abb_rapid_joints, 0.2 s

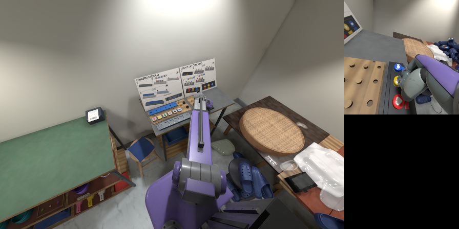R joints 43 79 96 143 58 -84, 486 -518 47, 29 -15 -95, -47 -88 0, 0, tips 21 45 80, 18 50 119, 6 36 87, -9 31 78, -20 32 71. Torso joints 659. Base. Head -31 50. Camera 21 129 814, 54 -33 -77, -52 -85 0
MoveAbsJ [42.5,79.4,96.2,142.6,57.8,-84.0], vmax, fine, tool0;
g_MoveTo 0.0;
Set_thumb [21.5,45.0,79.8];
Set_index [17.8,49.8,119.3];
Set_middle [5.9,36.2,87.0];
Set_ring [-8.9,31.4,78.0];
Set_little [-19.9,32.0,71.2];
Set_torso [659.0];
Set_base [0.0,0.0,0.0];
Set_head [-31.5,50.3];

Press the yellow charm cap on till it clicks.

MoveAbsJ [42.6,79.2,97.4,142.5,57.6,-83.9], vmax, fine, tool0;
Set_thumb [21.4,44.9,80.0];
Set_index [17.4,49.9,119.3];
Set_middle [5.9,36.0,87.1];
Set_ring [-9.1,31.2,78.3];
Set_little [-19.9,32.3,71.6];
